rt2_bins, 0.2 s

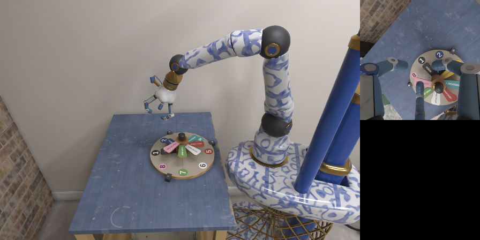R 547 53 229, 41 4 -91, -73 -59 -35, 52, tips 0 -34 135, 29 17 135, -29 17 135. Base. Camera 174 814 784, 27 -77 -58, -95 -32 -2

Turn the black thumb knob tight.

1 128 128 128 128 128 128 163 128 128 128 128 128 128 128 128 128 128 128 128
